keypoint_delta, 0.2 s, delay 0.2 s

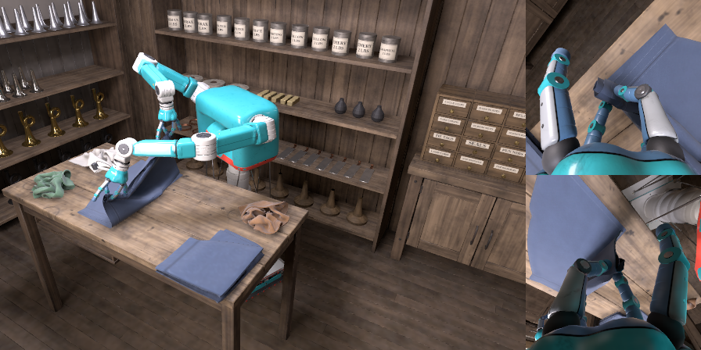R -406 742 1630, 0 100 1, 87 0 -50, 0, tips 0 -12 122, 75 0 122, 0 2 123, -76 0 121. L -571 850 1261, -37 89 -25, -83 -19 52, 1, tips 0 11 122, 75 0 122, 0 -3 125, -82 0 118. Base. Camera 1774, 2 50 86, 100 -3 0

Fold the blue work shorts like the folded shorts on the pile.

R505500495503500496496500501t500524483i500500500m500468468r500500500 L513501487505500494498498500t500476483i500500500m500538463r505500503 B500502478
